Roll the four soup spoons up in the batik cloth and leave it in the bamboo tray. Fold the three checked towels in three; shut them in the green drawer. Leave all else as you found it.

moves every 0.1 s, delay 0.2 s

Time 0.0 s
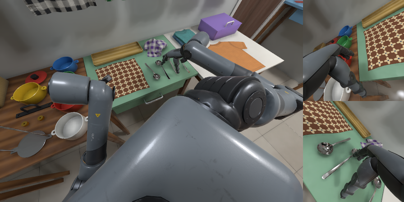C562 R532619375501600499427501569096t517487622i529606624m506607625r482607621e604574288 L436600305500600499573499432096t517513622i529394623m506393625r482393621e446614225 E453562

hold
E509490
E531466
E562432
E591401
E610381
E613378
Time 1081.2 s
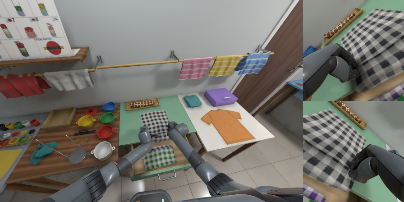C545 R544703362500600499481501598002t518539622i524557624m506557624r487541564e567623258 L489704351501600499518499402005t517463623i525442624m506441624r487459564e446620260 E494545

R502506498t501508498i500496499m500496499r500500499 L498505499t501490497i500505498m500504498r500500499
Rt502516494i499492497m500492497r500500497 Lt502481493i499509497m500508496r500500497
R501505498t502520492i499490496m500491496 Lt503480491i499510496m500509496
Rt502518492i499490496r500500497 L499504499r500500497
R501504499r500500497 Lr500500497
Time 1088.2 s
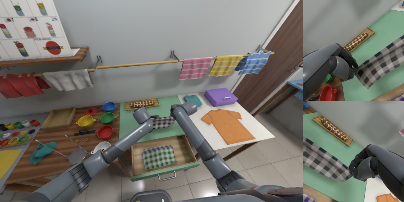C545 R543654366500600498482502598000t518546621i524555624m506552623r486543556e575621259 L486654356500600499518499402000t517458621i524444624m506447622r486457556e432616265 E494545

R499475493 L498475493
R500480485500500499500 L499480485
R501485478 L500485478
R501491474 L501491474
R501495473 L501496473
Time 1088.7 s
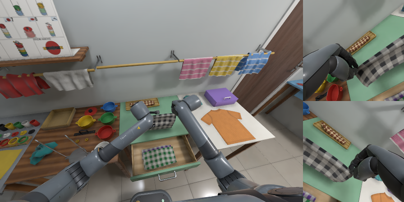C545 R542641362500600498482502598000t518546621i524555624m506552623r486543556e577620259 L486641352500600499518499402000t517458621i524444624m506447622r486457556e430615265 E494545

R502500473 L501500473499499500500
R502503473 L501503473
R502504473 L501505473e492505483
R502505473 L501506473e491504483
R502506473 L501506472
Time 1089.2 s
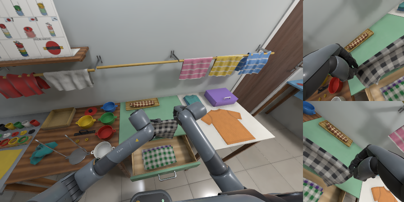C545 R543640347500600499481502598000t518546621i524555624m506552623r486543556e579622247 L487640337501600498519498402000t517458621i524444624m506447622r486457556e428619257 E494545

R502506474 L501506473
R503507474499500500500 L502508474499500500500
R504509475498500500500 L503510474498500500500
R503510475 L502510475
R503511476499500499500 L502511476498500500500
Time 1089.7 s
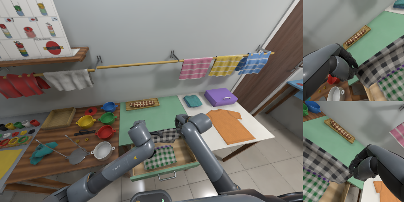C545 R544644333500600498481502598000t518546621i524555624m506552623r486543556e581622232 L488644323501600498519498402000t517458621i524444624m506447622r486457556e424621247 E494545

R503511478499500499500 L502511477
R503510481498500499500 L502510480e494500488
R503508486 L502508486499501500500
R502506491 L501506492
L500503496
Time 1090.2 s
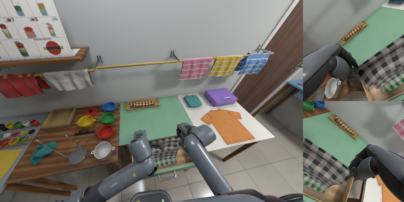C545 R545650321501600495481505598000t518546621i524555624m506552623r486543556e582619219 L489650311501600496519496402000t517458621i524444624m506447622r486457556e422622239 E494545

R501501500
L500500500
hold
hold
hold
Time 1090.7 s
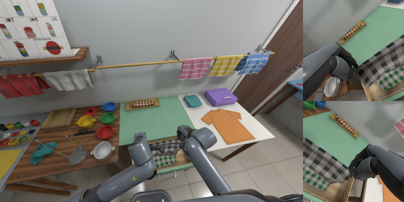C545 R545651319501600495481505598000t518546621i524555624m506552623r486543556e582618215 L489651309501600495518495402000t517458621i524444624m506447622r486457556e421622237 E494545

hold
hold
hold
hold
hold
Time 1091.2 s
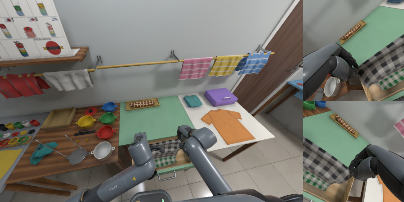C545 R545651319501600495481505598000t518546621i524555624m506552623r486543556e582618215 L489651309501600495518495402000t517458621i524444624m506447622r486457556e421622237 E494545

hold
hold
hold
hold
hold
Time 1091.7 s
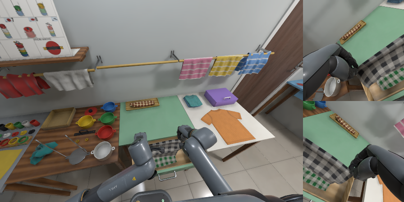C545 R545651319501600495481505598000t518546621i524555624m506552623r486543556e582618215 L489651309501600495518495402000t517458621i524444624m506447622r486457556e421622237 E494545

hold
hold
hold
hold
hold
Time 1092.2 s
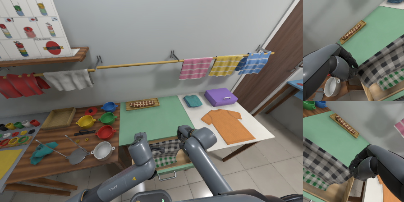C545 R545651319501600495481505598000t518546621i524555624m506552623r486543556e582618215 L489651309501600495518495402000t517458621i524444624m506447622r486457556e421622237 E494545

hold
hold
hold
hold
hold
R501503498 L500503498
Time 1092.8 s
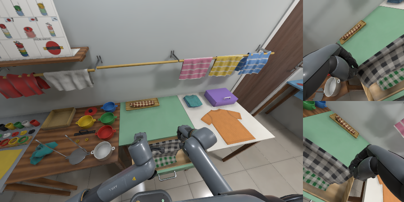C545 R545651319501600495481505598000t518546621i524555624m506552623r486543556e582618215 L489651309501600495518495402000t517458621i524444624m506447622r486457556e421622237 E494545

R501506495 L501506495
R501511493 L501511493
R501514493500501500500 L502514493
R501516495 L502516495
R500517497 L500518497
